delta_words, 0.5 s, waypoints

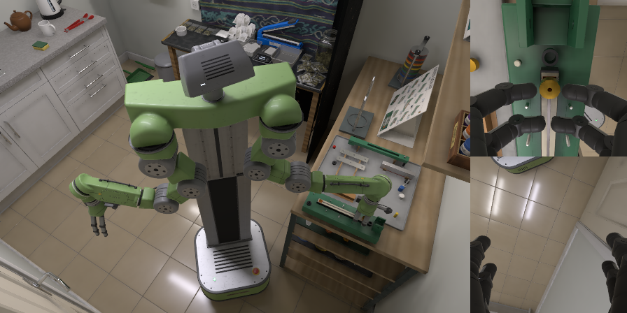R -593 1197 617, 0 100 0, -14 0 -99, 126, tips 18 -74 147, 18 74 147, -18 74 147, -18 -74 147. L 511 1261 634, 0 100 0, -50 0 -86, 24, tips 18 20 131, 18 -20 130, -18 -10 126, -18 11 125. Base. Camera 1341, -3 79 62, 100 4 0

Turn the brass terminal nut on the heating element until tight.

R right 0r500500500 L left 3 near 10 ccw 34 close 2t500499500i500501500m500492505r500507504 B500500500
